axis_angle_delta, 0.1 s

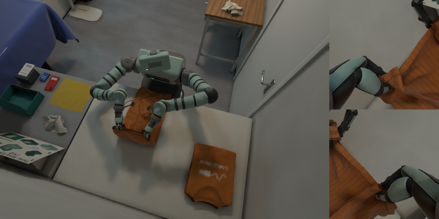R 641 -85 199, 44 9 -89, 87 17 45, 0, tips 12 30 105, 18 41 105, 3 42 107. L 642 84 200, 45 -9 -89, -87 18 -46, 0, tips 12 -27 105, 19 -41 105, 2 -39 104. Base. Camera 936 275 1315, -40 -11 -91, -29 96 1

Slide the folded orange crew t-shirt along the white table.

right position: -1.5 0.0 1.5; rotation: 0.02 -1.00 0.00 1.4; thumb: 0.3 2.8 -1.2; index: -0.3 -1.7 -0.8; middle: 0.1 -1.1 -0.7
left position: -1.6 0.0 1.6; rotation: -0.31 -0.95 0.00 1.1; gripper: 0.0; thumb: 0.3 -2.7 -1.2; index: -0.4 1.8 -1.0; middle: 0.2 0.6 -0.4
base: 0.0 0.0 0.0
